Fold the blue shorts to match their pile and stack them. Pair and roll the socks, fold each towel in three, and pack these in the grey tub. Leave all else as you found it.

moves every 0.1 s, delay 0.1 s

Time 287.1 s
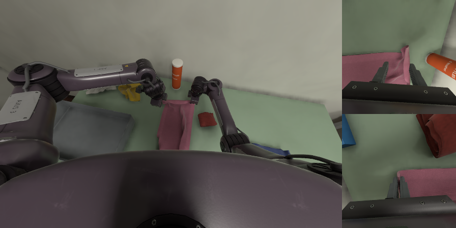C562 R537667362504598517478517404005e560613274 L484642348508594534524465591050e409560305 E500562

R496500500500497500500 B503512484
R496499501500497501500 B503513483
R496499501500496501500 B503515481
R495499501500496500500 B503515480
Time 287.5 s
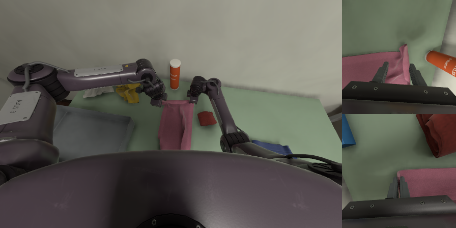C562 R535667363503598517483517403005e560612275 L484642348508594534524465591050e409560305 E500562

R494499501500496500500 B503515480
R494499501500496500500 B503516480
R495499501500496500500 B503516479
R495499501500496500500 B503515480
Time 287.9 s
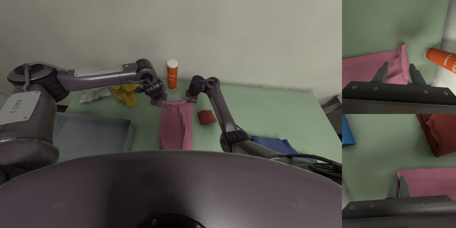C562 R532667364502598518489518402005e560611276 L484642348508594534524465591050e409560305 E500562

R495499501499496500500 B503515481
R496499500499496500500 B503514482
R496499500500496500500 B503513482
R496500500500497500500 B502512484
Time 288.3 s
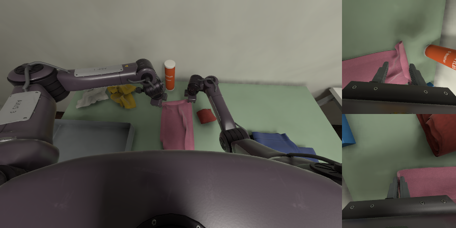C562 R531667365501599517495517402005e560611278 L484642348508594534524465591050e409560305 E500562

R497499500500498500500 B502511486
R497499499500498500500 B502509488
R497499499500497500500 B501508490
B501506492
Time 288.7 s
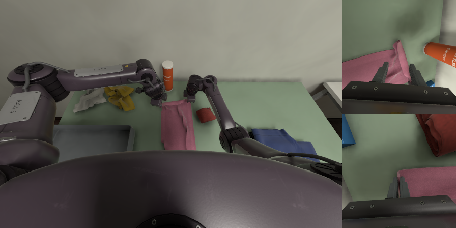C562 R529667365500598517499517402005e560610279 L484642348508594534524465591050e409560305 E500562

R499499499 B501504494
B501502497
hold
hold
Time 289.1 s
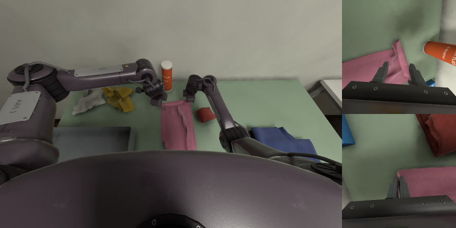C562 R528667365500598517500517402005e560610279 L484642348508594534524465591050e409560304 E500562

hold
L497503503497496500482
L494509507494492500500
L493515511491490501500
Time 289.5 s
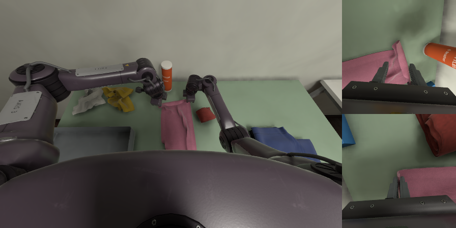C562 R528667366500598517500517402005e560610279 L483644350506595530519469593050e411561305 E500562

L491519513489488501500
L492522513490488501500
L493524510491489501500
L494525508491491500500
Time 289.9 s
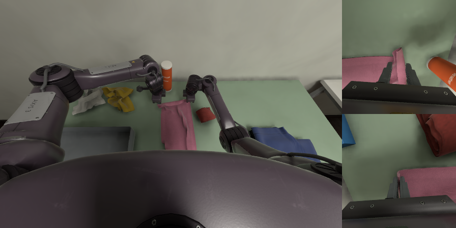C562 R528667365500598517500517402005e560610279 L480654355501599515502485599032e419565307 E500562

L495526507492493500500
L497529505493495500500
L499529504493496500500
L499524502495497500500
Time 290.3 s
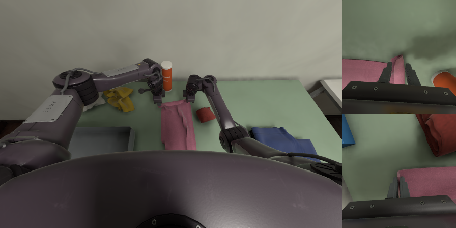C562 R528667365500598517500517402005e560610279 L478667358500600503493497600032e429570308 E500562

L500516501498499500500
L499508500499500500500
hold
hold
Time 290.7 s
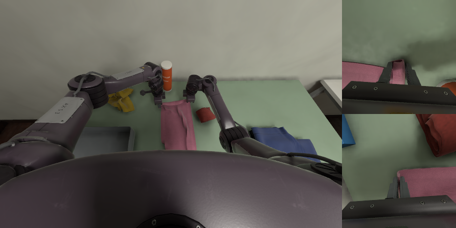C562 R528667365500598517500517402005e560610279 L478672359500600500492500600032e433573308 E500562

hold
hold
L500500498
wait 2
L500501499
hold
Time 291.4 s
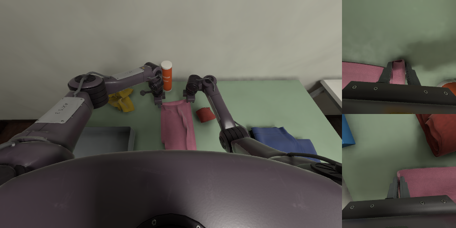C562 R528667365500598517500517402005e560610279 L478672359500600500492500600032e433573308 E500562

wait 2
L499500498500500500490
L499500498500500500490
L499501499500500500490
hold
L500500498501500500490
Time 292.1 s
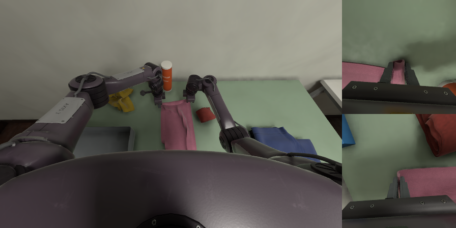C562 R528667365500598517500517402005e560610279 L478673359500600500493500600023e434573308 E500562

R500499499 L500501498501500500490
L500501499500500500490
L500501499500500500492
L500501499500499500493
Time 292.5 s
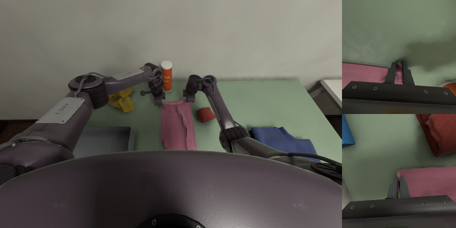C562 R528667365500598517500517402005e560610279 L478672359500600500493500600009e433573308 E500562

hold
hold
hold
hold
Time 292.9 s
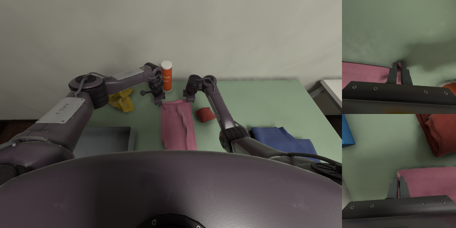C562 R528667366500598517500517402005e560610279 L478673359501600500492500600008e433573308 E500562

hold
hold
hold
hold
L499502498
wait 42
Re498501499
Re493504494
Re491507490
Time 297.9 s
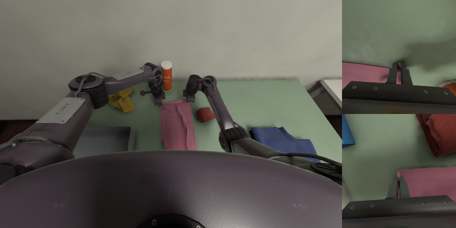C562 R528667366500598517500517402005e558611277 L478673359501600500492500600008e433573308 E500562

Re491507490
Re492506491
Re493504492
Re494503493
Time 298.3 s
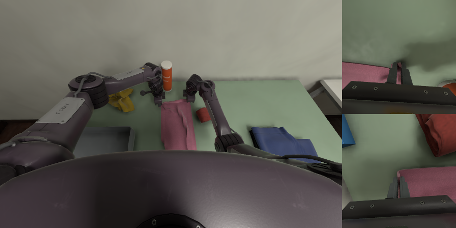C562 R528667366500599517500517401005e554614272 L478672359501600500492500600008e433573308 E500562

Re495503494
Re494502495
hold
R500497499e495501498 L499500498501501501500
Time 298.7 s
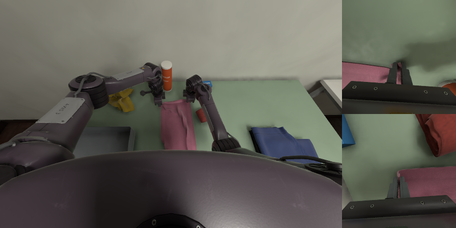C562 R528667365500598517500517402005e552616269 L478673359501600500492500600008e433573308 E500562

R500491499 L499492498502501501500
R498484497501500500500 L498482498503501501500
R498476497503500500500 L498472499505501500500
R498471496503499500500 L498465500507502500500
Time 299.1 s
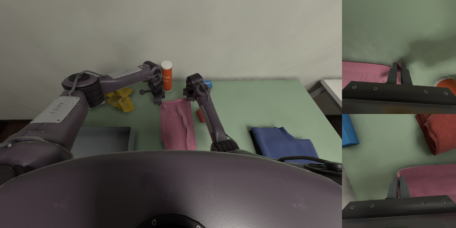C562 R528661365500598520500520402005e551617266 L478666359500600505494495600008e427570308 E500562

R498468497503499500500 L497463499507502501500
R497468498504500500500 L497463500507501501500
R497467498505500500500 L497463501508501501500
R497467498506500500500 L497463501509501500500e485476500
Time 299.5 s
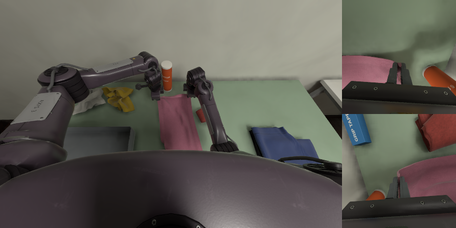C562 R527646364500597526501526403005e551617266 L476650360499599517496483599008e418563307 E500562

R497466498507500500500 L497463500510501500500e484472499
R497465497508500500500 L496463499510501501500e487476498
R497464498509500500500 L496464500510501501500e487476497
R497464498509500500500 L496464501511501500500e487475496
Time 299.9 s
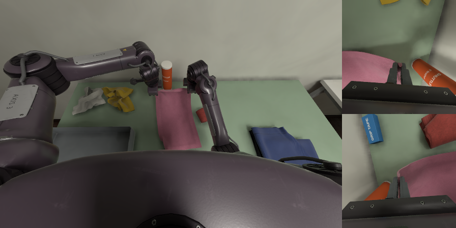C562 R525632364500593537501537407004e552617265 L475634360499595532498468595008e411552306 E500562

R497464499510500500500 L496463501511501500500
R497464499510500500500 L496463500511501501500e490477494
R497463498510500500500 L497462501511501501500e492474494
R498464498509500500500 L496464500510501501500e492476493
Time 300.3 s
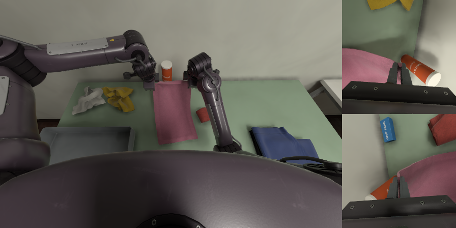C562 R524615363500587550501550413004e555617266 L473617361499588547499453588007e406541304 E500562

R497464499509500501500 L496464500509501500500e493475492
R497463500509500501500 L497463500509500500500e495474492
R497463499508500500500 L497463500509500500500e497472491
R498463499507500500500 L497463500509500501500e496474490
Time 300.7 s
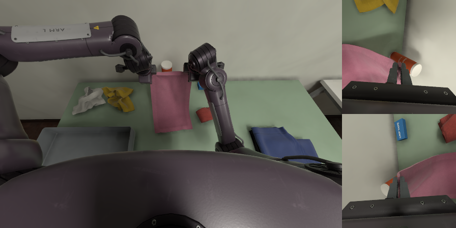C562 R522599363500580561500561420004e556615271 L471602361499581559500441581007e403529300 E500562

R498464499508500500500 L497462500508500501500e497477490
R498464499508500500500 L497462500508500500500e497477488
R498463499508500500500 L497462501508500500500e498475487
R498462499507500500500 L497462500508500500500e499475486
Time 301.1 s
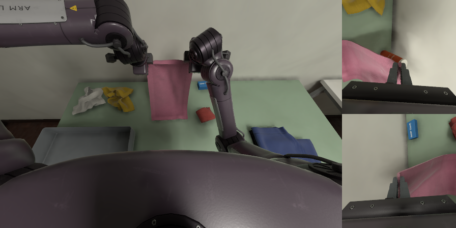C562 R521583363499572569500569428004e556611277 L470585362499573569500431573007e402518294 E500562

R498462499507500500500 L497462500508500500500e498480487
R498466499507500500500 L498465500507500500500e498486489
R499474499505500500500 L498473500506500500500e500486490
R499482499503500500500 L499482499504500500500e502486491
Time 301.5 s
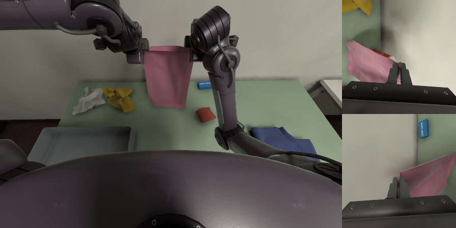C562 R520570363500566575501575434004e555607284 L468571363499565576500424565007e401510288 E500562

R500490499502500500500 L500491499
hold
R501500499501500500500
hold
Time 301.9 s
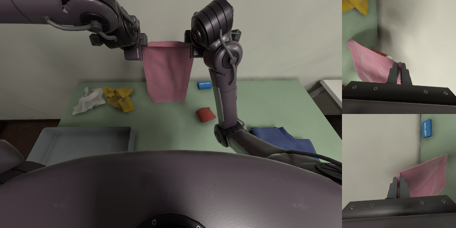C562 R520567364500565576501576435004e555606285 L468569363500564577500423564007e401508287 E500562

hold
hold
hold
L501499498
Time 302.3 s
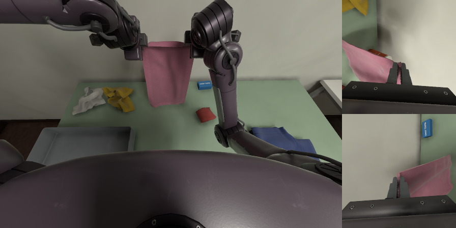C562 R520567363500565576501576435004e555606285 L468569363500564577500423564007e401508287 E500562

hold
L501499498
L501499498
hold
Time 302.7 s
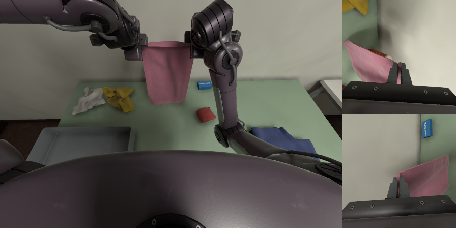C562 R520567363500565576501576435004e555606284 L468569362499564577500423564007e401508287 E500562

hold
hold
hold
hold
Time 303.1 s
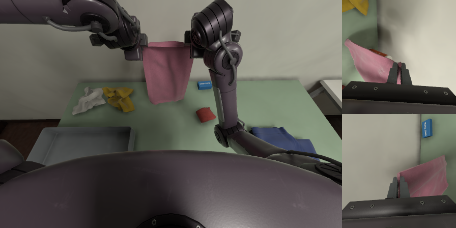C562 R520567363500565576501576435004e555606284 L468569362500564577500423564007e401508287 E500562

hold
hold
hold
hold
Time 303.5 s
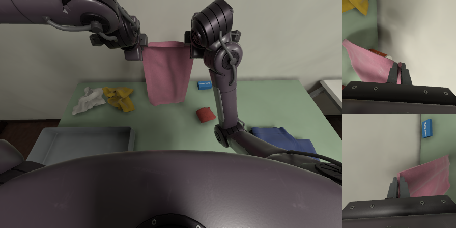C562 R520567363500565576501576435004e555606285 L468569362500564577500423564007e401508287 E500562

hold
hold
hold
hold
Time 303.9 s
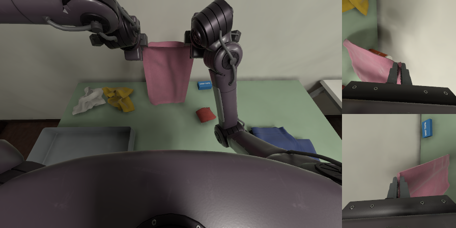C562 R520567363500565576501576435004e555606285 L468569362500564577500423564007e401508287 E500562

hold
hold
hold
hold
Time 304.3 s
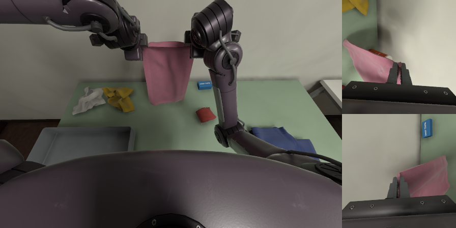C562 R520567363500565576501576435004e555606284 L468569362500564577500423564007e401508287 E500562

hold
hold
hold
hold
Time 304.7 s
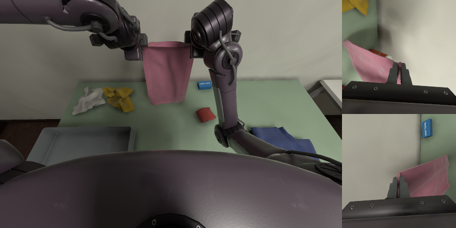C562 R520567363500565576501576435004e555606284 L468569362500564577500423564007e401508287 E500562

hold
hold
hold
hold
hold
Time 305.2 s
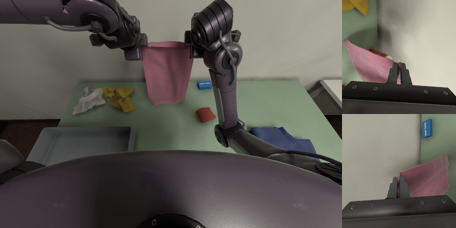C562 R520567363500565576501576435004e555606284 L468569362500564577500423564007e401508287 E500562

hold
hold
hold
Re504500501
Re508499503
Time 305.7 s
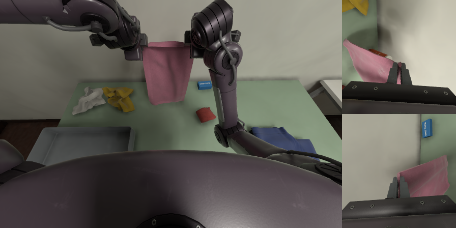C562 R520567363500565576501576435004e556606285 L468569362500564577500423564007e401508287 E500562

R501498499501500500500e510497503
R501499503e508497503 L501500503
R502500512e503496504 L500503514
R503503519e499497504 L498508520
